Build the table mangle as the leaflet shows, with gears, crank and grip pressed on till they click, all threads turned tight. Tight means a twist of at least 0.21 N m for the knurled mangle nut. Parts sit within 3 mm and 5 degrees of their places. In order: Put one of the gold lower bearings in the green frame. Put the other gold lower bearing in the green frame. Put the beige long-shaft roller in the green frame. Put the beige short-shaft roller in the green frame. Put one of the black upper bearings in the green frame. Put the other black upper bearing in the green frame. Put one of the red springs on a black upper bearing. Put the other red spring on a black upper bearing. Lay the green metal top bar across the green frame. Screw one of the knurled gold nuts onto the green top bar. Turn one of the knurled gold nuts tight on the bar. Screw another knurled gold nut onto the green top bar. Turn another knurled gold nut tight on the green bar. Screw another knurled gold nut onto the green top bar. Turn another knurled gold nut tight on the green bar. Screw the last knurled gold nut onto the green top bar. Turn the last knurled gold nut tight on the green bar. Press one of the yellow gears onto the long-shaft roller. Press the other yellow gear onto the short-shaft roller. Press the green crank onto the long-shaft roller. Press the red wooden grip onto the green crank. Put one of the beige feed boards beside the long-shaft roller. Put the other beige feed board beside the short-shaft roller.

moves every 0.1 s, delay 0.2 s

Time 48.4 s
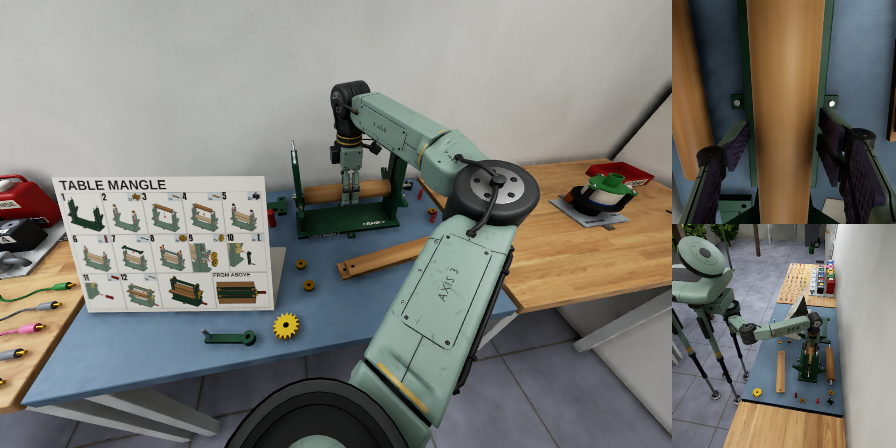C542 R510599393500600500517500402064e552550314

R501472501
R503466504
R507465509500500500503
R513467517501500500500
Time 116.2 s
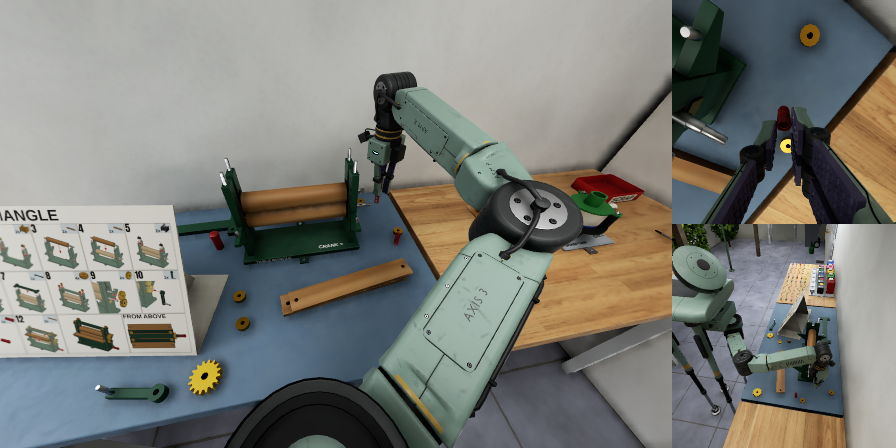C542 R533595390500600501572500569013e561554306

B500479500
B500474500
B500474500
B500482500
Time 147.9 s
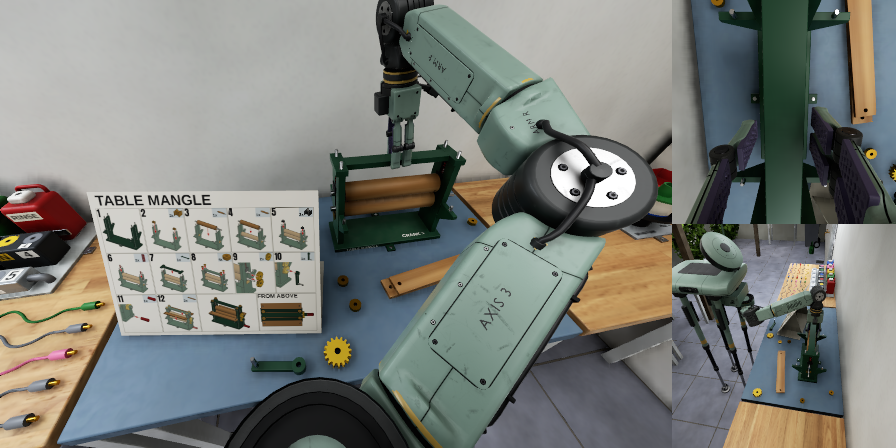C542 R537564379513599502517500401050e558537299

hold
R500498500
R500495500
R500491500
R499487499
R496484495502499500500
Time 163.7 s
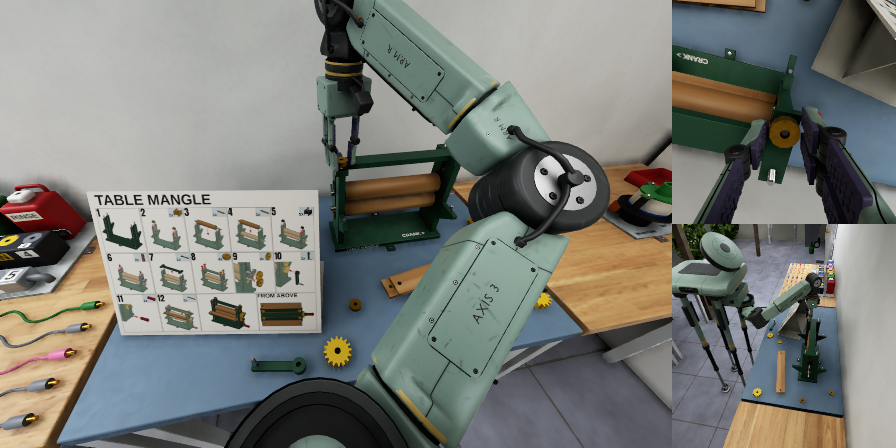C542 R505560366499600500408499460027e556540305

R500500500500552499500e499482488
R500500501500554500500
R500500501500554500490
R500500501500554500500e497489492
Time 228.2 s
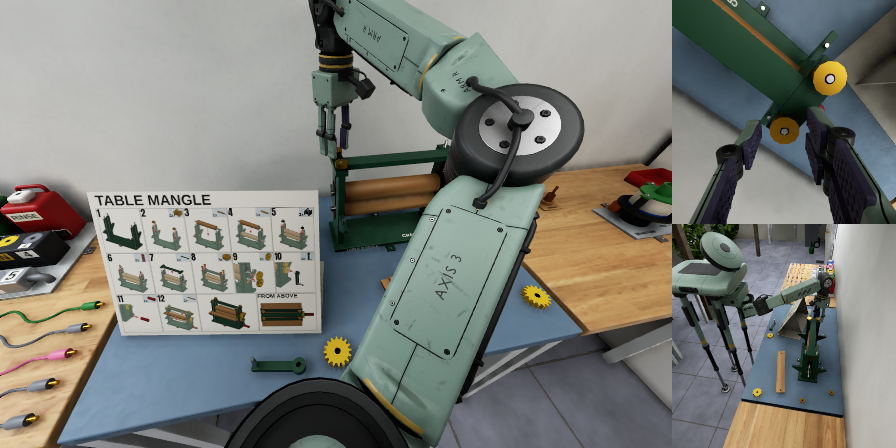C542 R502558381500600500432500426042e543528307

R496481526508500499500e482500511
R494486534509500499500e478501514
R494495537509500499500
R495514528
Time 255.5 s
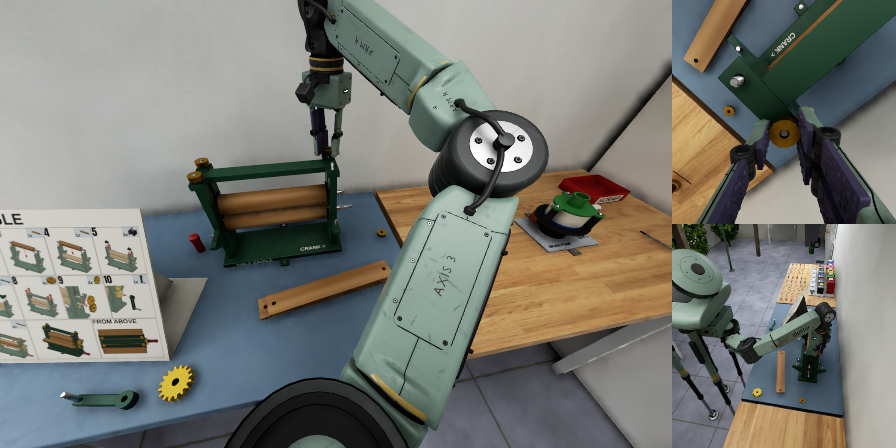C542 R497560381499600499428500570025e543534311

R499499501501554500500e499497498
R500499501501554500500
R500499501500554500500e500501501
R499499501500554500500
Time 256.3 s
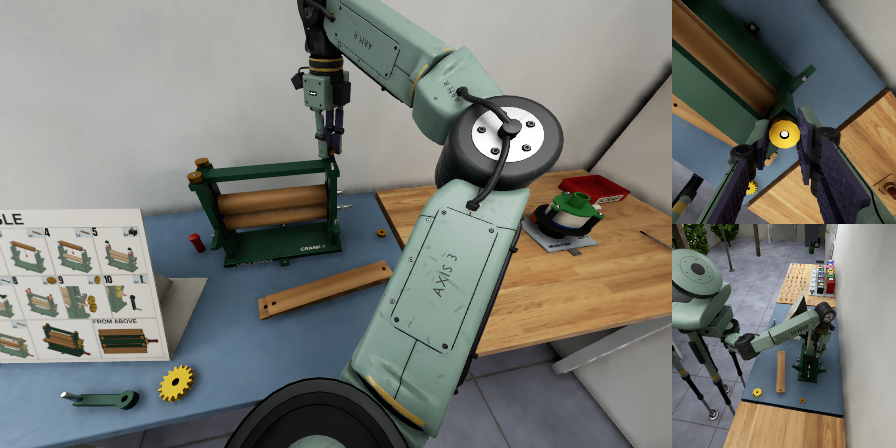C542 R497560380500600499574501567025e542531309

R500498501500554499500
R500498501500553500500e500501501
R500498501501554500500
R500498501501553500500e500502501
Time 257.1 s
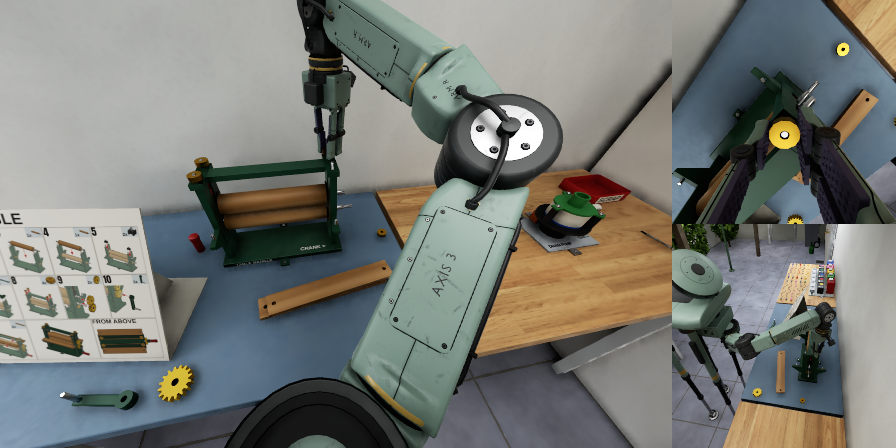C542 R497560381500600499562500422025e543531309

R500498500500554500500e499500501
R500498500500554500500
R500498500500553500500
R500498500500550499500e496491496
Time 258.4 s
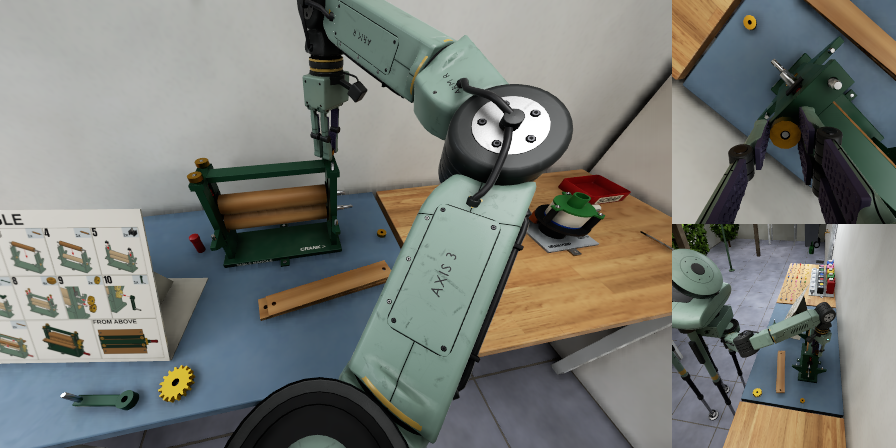C542 R497560381500600500445500417034e542529308

R501501500500448500500
R500500500500446500500
R500500500500447500500
R500500500500446500500e501514508
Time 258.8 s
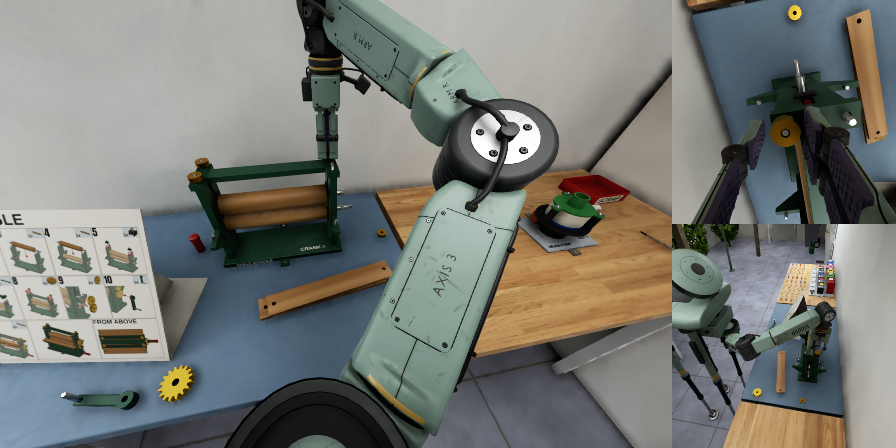C542 R497560381500600500520500402036e543534311

R500501500500447500500
R500500500500446500500
R500500500500446500500
R500500500500447500500e500502502
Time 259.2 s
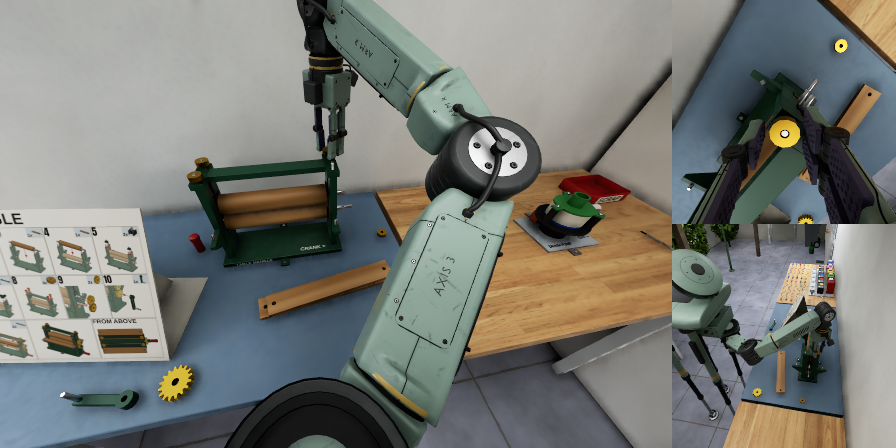C542 R497560381500600500585500448036e543539314

R500500500500447500500e500498500
R500500499500447500500e500499500
R500500500500447500500e500500500
R500500500500447500500e499499500
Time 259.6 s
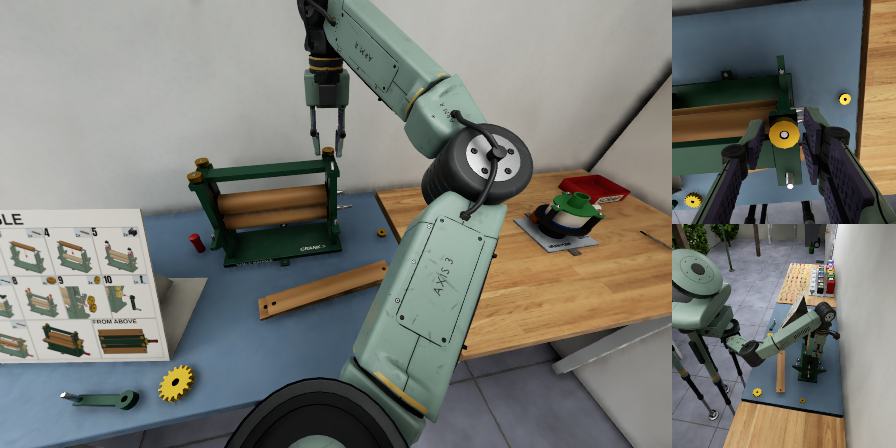C542 R497560381500600500596500527036e543540315

R500500500500446500500
R500500500500446500500e500500500
R500500500500446500500e500497498
R501499500500447500500
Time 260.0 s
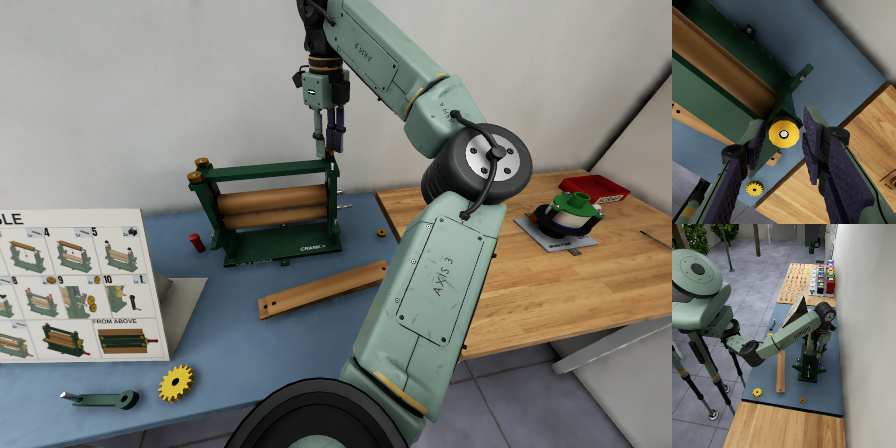C542 R497560381500600499547501589036e543540315

R500500500500446500500e500500500
R500501501500447500500e501498498
R500500500500447500500e501499498
R500500500500447500500
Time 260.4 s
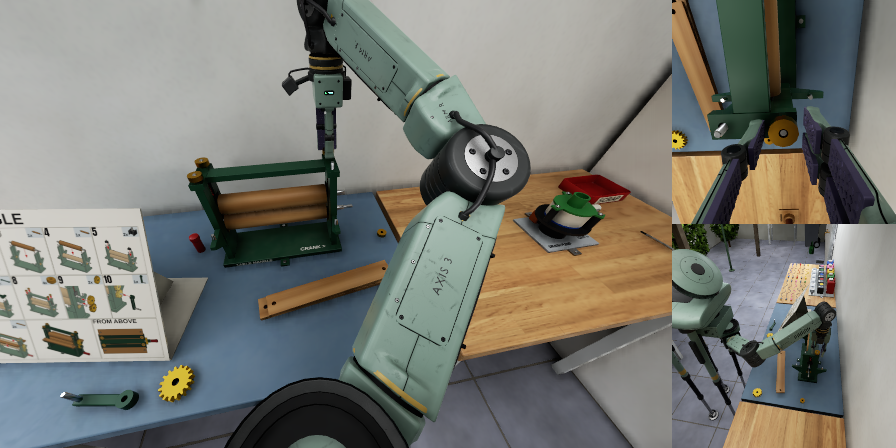C542 R497560381500600500467500595036e543539314

R500500500500446500500e500500500
R500500500500447500500e500498499
R500499500500447500500e500499499
R500500500500446500500e500500500
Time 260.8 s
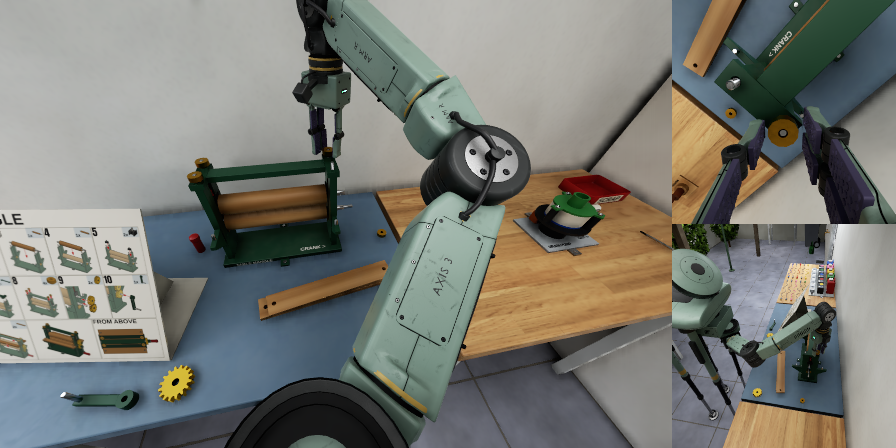C542 R497560381500600500409500541036e543539314

R500500500500449500483e500500500
R500500500500469500500
R500500500500492500500
R500500500500519500500
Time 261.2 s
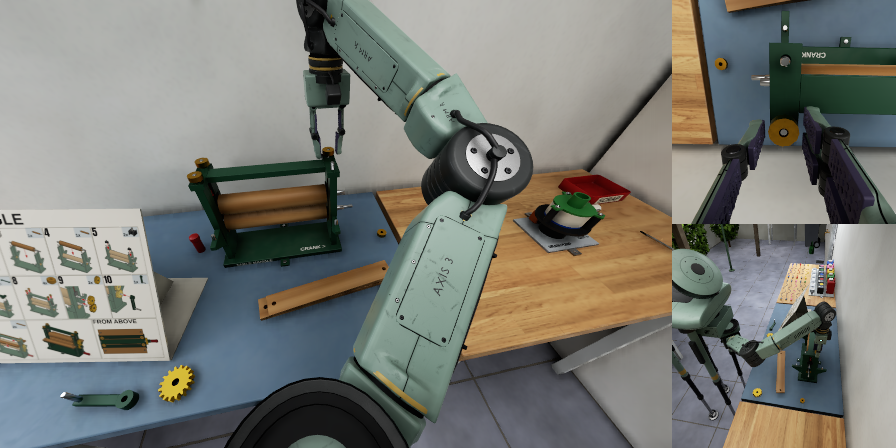C542 R497560381500600500405500468034e543540315

R500500500500542500500
R500500500500552500500
R499500500500553500500
R499500500500554500490e498487492
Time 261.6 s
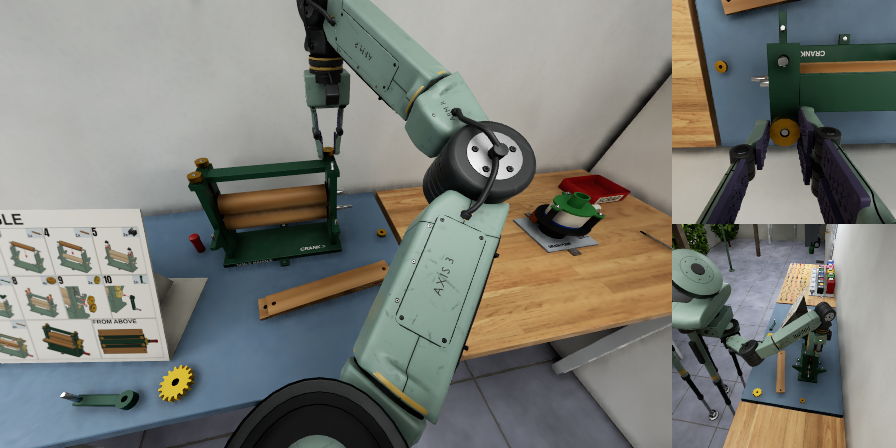C542 R497560381500600500400500505026e543537313

R499500500500553500500
R499500500500553500500
R499500500500553500500
R499500501500554500500e499497499
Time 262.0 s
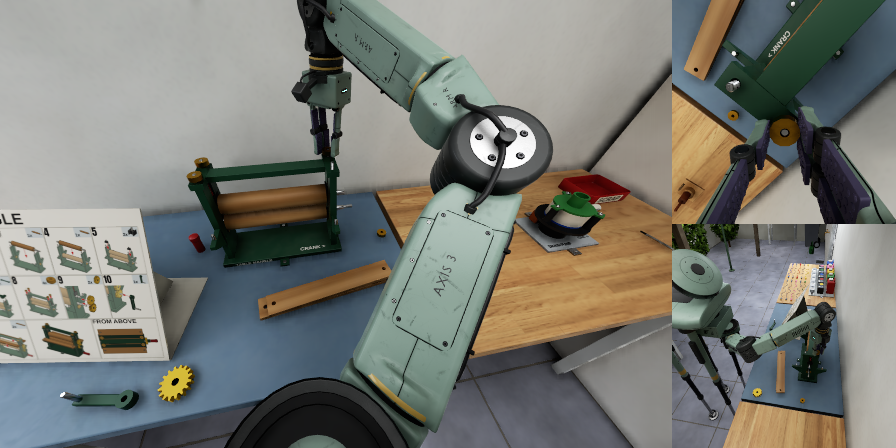C542 R498560381500600500435500576025e542532310

R499500501500553500500
R499499501500554500500e500501502
R499499501500554500500
R499499501500554500500e499501501
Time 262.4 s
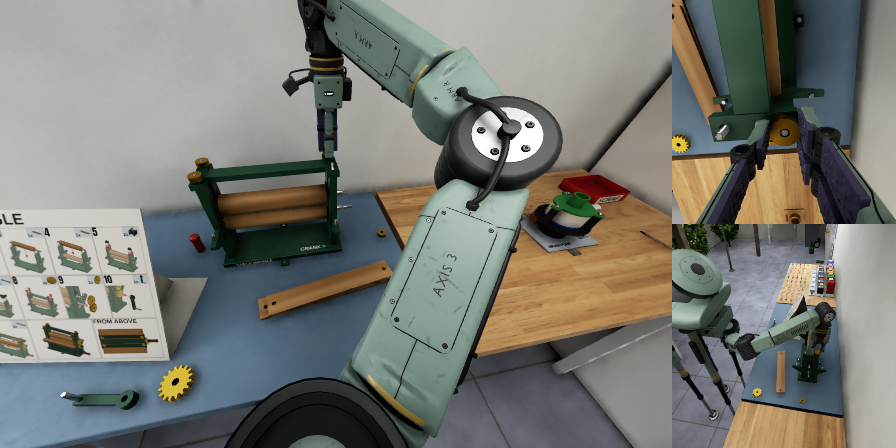C542 R497560381500600499511501599025e542531309

R499499501501554500500e500502501
R500499502501553500500
R500499502500554500500e499500501
R500499502500555499500
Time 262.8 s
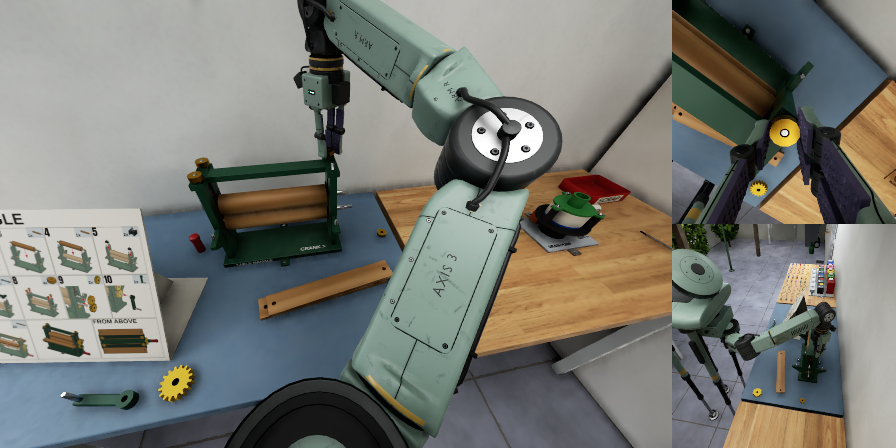C542 R497560380500600499580501560025e542530309

R500499501500554499500e499501501
R500499501501554500500
R501499501501554500500e502503501
R501499501501554499500
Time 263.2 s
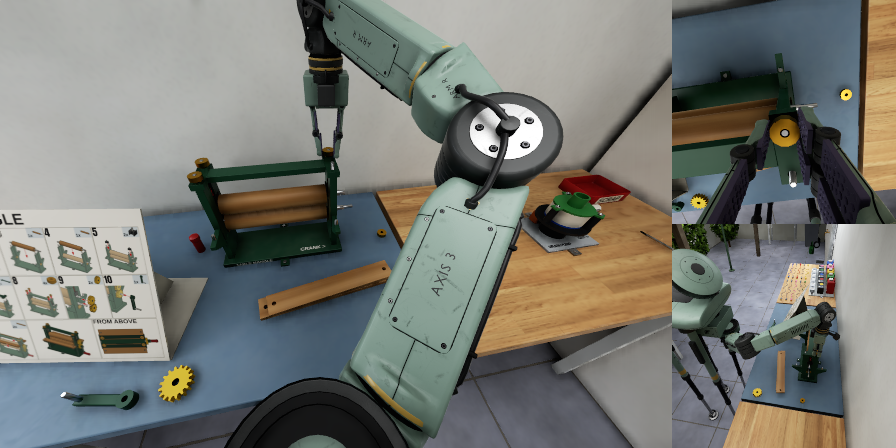C542 R497560380500600499598500483025e542530309

R501499501500554499500e500501501
R501499501500554500500e500501501
R501499500500554500500e499498499
R501499500500554499500e499500500
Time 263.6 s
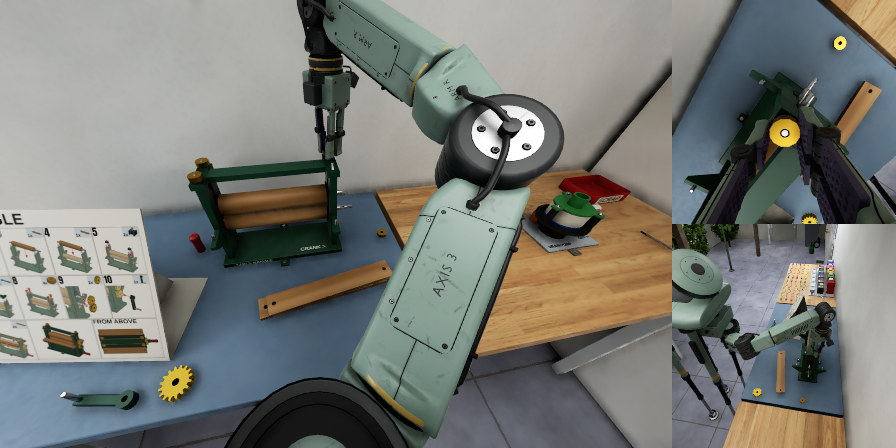C542 R497560381500600500554500416025e543531309

R500499500500554499500
R500499500500553500500
R500499500500550500500e497492496
R500499500500531500500
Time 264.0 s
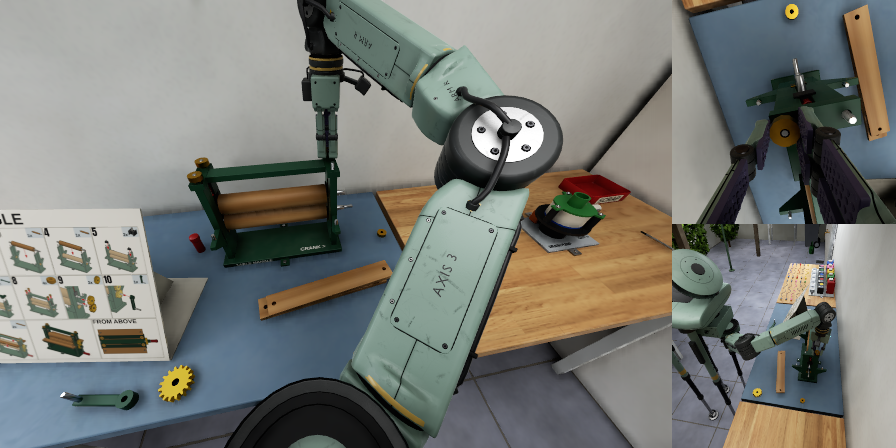C542 R497560381500600500476500403025e542529308

R500499500500510500500
hold
hold
hold
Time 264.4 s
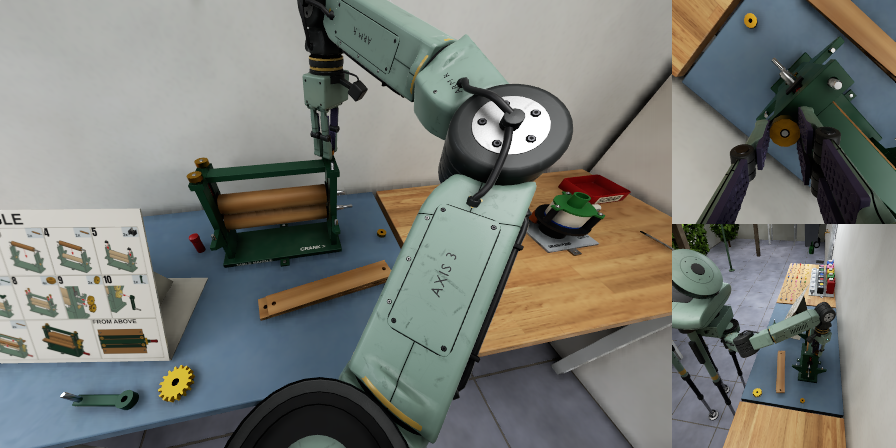C542 R497560381500600500442500419025e542528308

hold
R499499500
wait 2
R499499500500501500511
R499499500500499500500
R499499500500479500500
R500500500500458500500
R500500500500449500500
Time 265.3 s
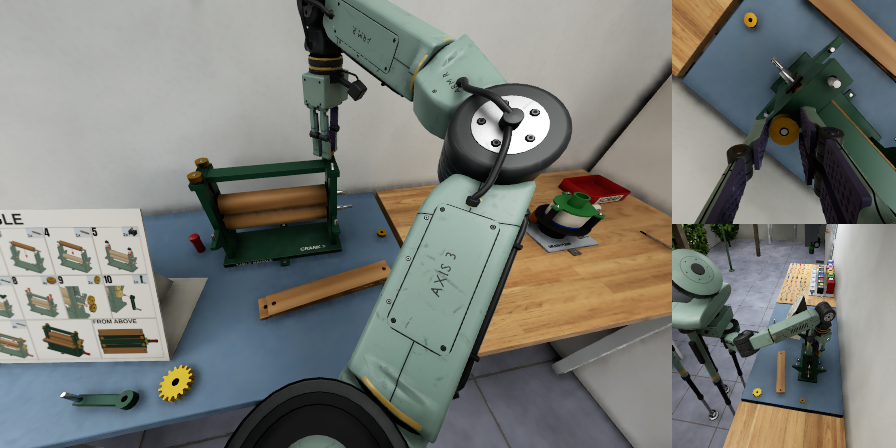C542 R497560381500600500452500412036e542529308

R500500500500448500500
R500500500500448500500
R500501500500446500500
R500500500500447500500e501513508
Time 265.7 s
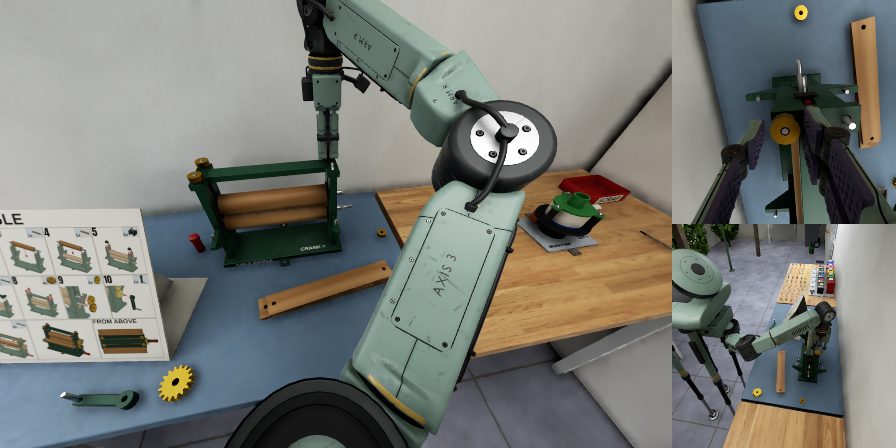C542 R497560381500600500528500404036e543533311

R500500500500447500500
R500500500500448500500
R500500500500448500500
R500500500500447500500e500503502
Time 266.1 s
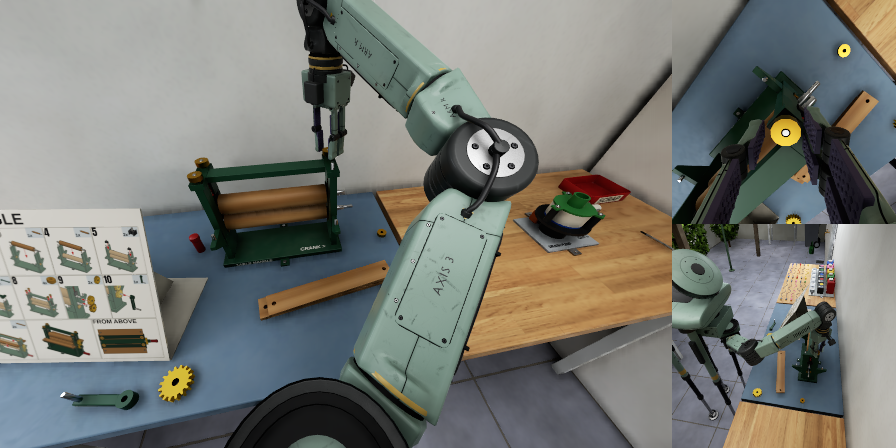C542 R497560381500600499589500454036e543538314

R500501500500447500500
R500500500501447500500e501499499
R500500500500448500500
R500499500500447500500e500499499
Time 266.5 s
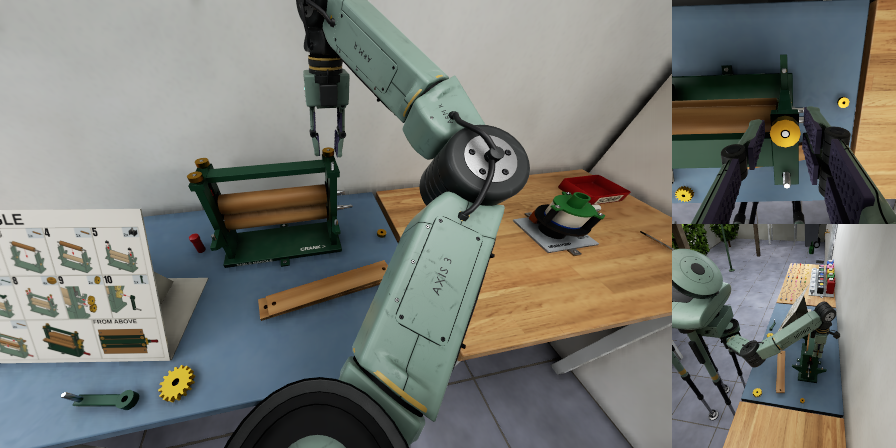C542 R497560381500600500595500533036e543540315

R500500500500448500500e500498499
R500500500500448500500e500499499
R500500500500447500500e500500500
R500500500500446500500e500500500
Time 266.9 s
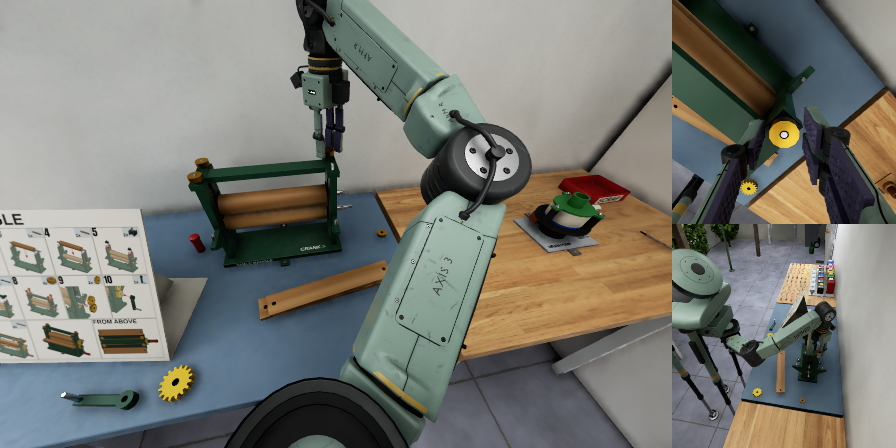C542 R497560381500600500543500590036e543539315

R500500500500446500500e500500500
R500500500500448500500e500500500
R500500500500448500500e500500500
R500500500500447500500e500500499
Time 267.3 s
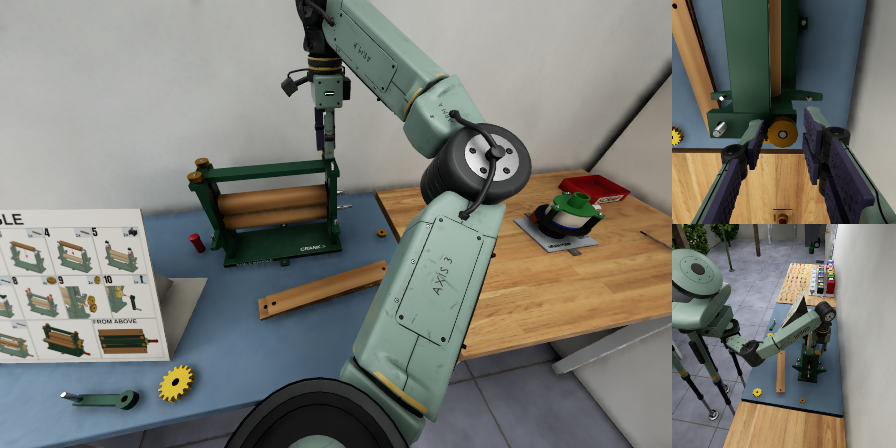C542 R497560381500600500464500593036e543539315

R500500500500447500500e500500500
R500500500500447500500e500500500
R500500500500448500500e500500500
R500500500500447500500e500500500
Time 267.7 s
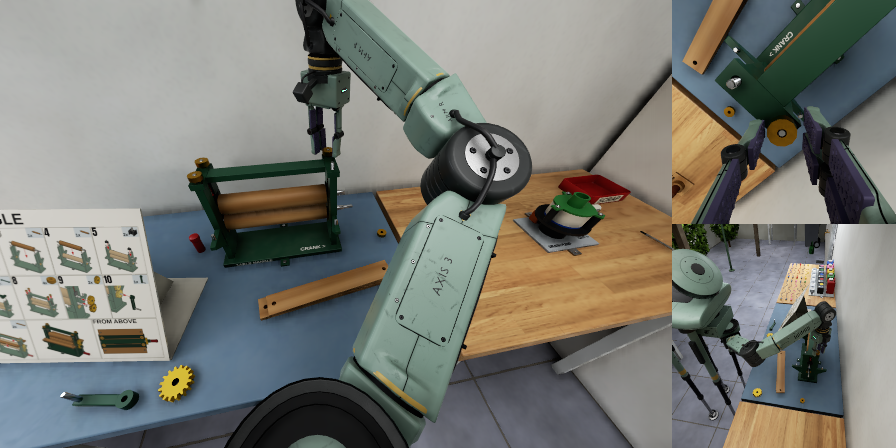C542 R497560381500600500408500538036e543539315

R500500500500449500482e500499500
R500500500500469500500
R500500500500491500500
R500500500500519500500
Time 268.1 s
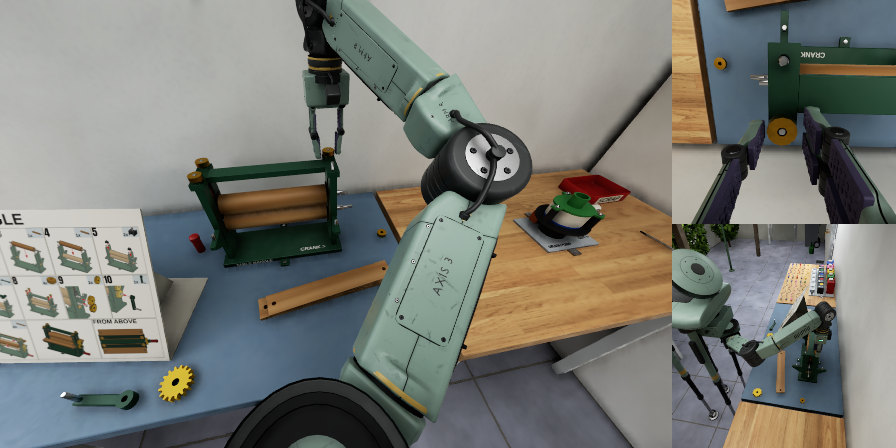C542 R497560381500600500404500473031e543539315

R499500499500541500500
R499500499500550500500
R498500500500551500500
R498500500500552500490
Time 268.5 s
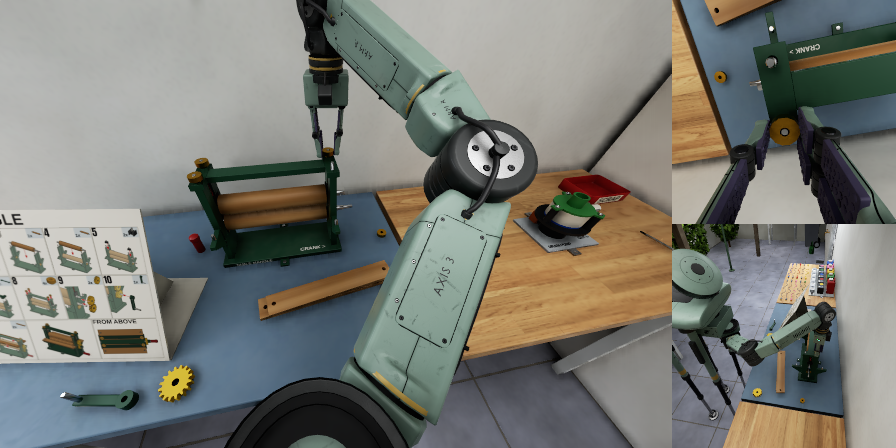C542 R497560381500600500402500521025e543537313

R498500500500552500500e497487493
R498500500500552500500
R498500500500551500500
R497500501500553500500e498494497
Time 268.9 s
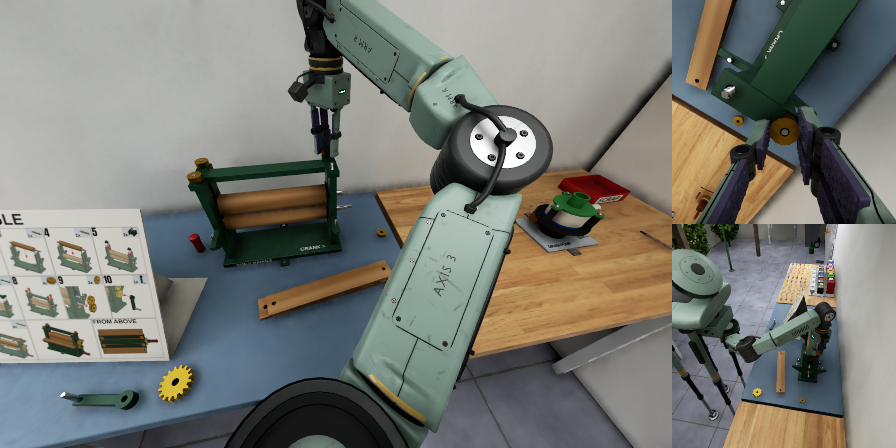C542 R498560381500600500444501583025e542532310

R497500501500552500500e499499500
R497500501500552500500
R498500501501553500500e500501501
R498500501501553501500
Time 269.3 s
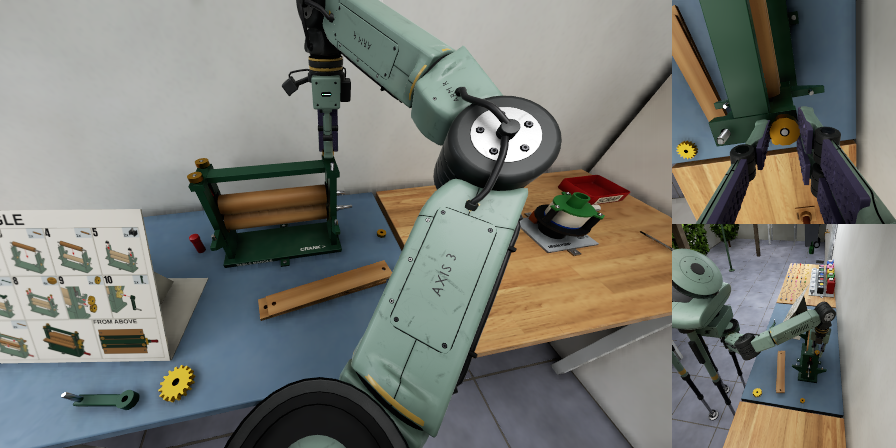C542 R497560380501600499519501598025e542530309

R498499502501552501500e500502501
R498499502501553500500
R498499502501553500500e499501501
R499499502501553500500e500502502
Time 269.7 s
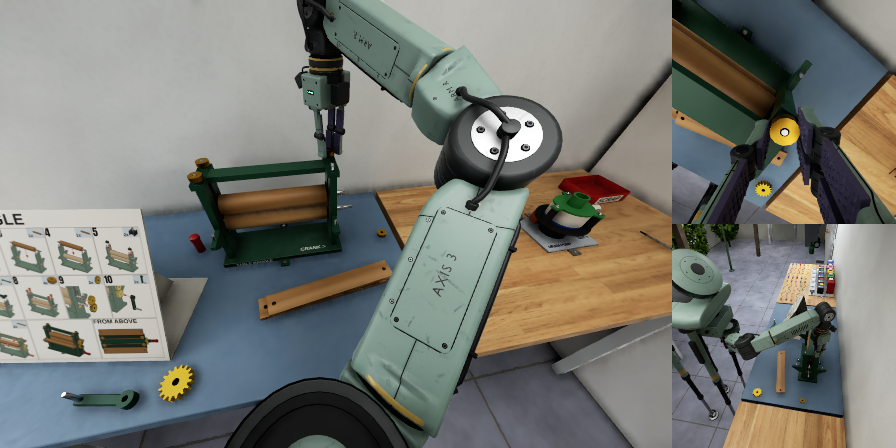C542 R497560380500600499582500557025e542530309

R499499502501553500500
R499499502501553500500e500500500
R499499502501552500500
R499499501501552500500e501502501
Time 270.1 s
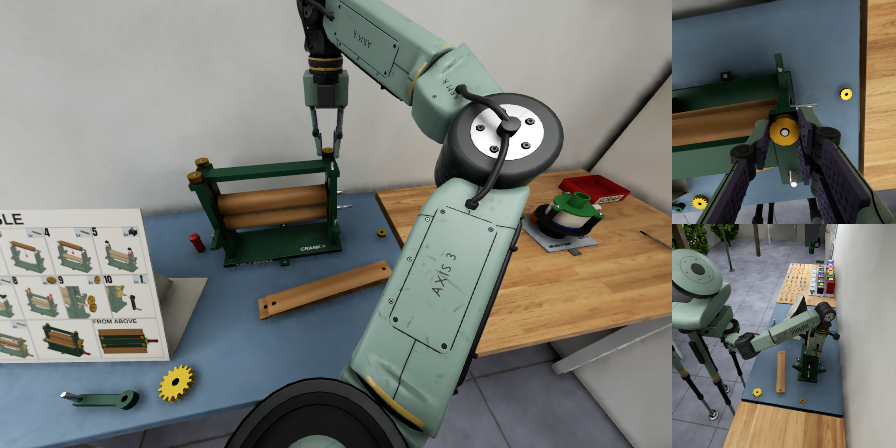C542 R497560381500600499598500481025e542531310

R500499501501553499500
R500499501500553500500e499500501
R500499501500552500500e499502502
R500499501500553500500e499499500
